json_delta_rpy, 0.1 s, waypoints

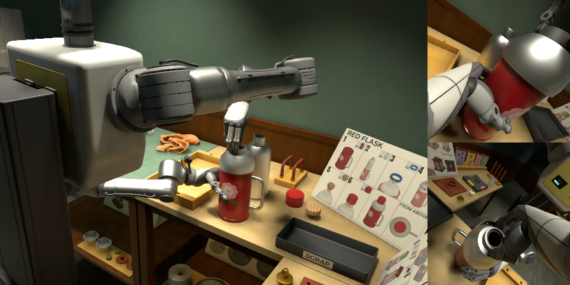R 548 -74 265, -1 1 -100, -95 -32 0, 47, tips 13 18 134, 26 83 135, 6 80 135, -11 47 60. L 550 -74 102, 19 -92 -34, -98 -20 0, 104, tips 9 11 132, 25 -111 134, 7 -111 135, -11 -110 132. Base. Camera -387 -760 752, 71 59 -38, 65 -76 3

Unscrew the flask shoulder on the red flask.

{"right": {"position": {"x": 1.9, "y": 0.2, "z": 0.0}, "rotation": {"roll": -0.8, "pitch": -0.6, "yaw": 16.2}, "grip": 0.31, "thumb": {"thumb_x": 4.6, "thumb_y": 45.6, "thumb_z": -15.9}, "index": {"index_x": -2.3, "index_y": -25.5, "index_z": -6.1}, "middle": {"middle_x": -0.7, "middle_y": -22.2, "middle_z": -8.1}, "ring": {"ring_x": 0.0, "ring_y": 0.1, "ring_z": 0.0}}, "left": {"position": {"x": -0.2, "y": 1.0, "z": -1.3}, "rotation": {"roll": -0.4, "pitch": -0.4, "yaw": 0.3}, "grip": 0.88, "thumb": {"thumb_x": -0.1, "thumb_y": -40.5, "thumb_z": 0.9}, "index": {"index_x": -1.6, "index_y": 37.9, "index_z": 3.0}, "middle": {"middle_x": -0.8, "middle_y": 19.6, "middle_z": -0.1}, "ring": {"ring_x": 0.2, "ring_y": 8.2, "ring_z": 1.3}}, "base": {"forward": 0.0, "left": 0.1, "turn_left": 0.0}}
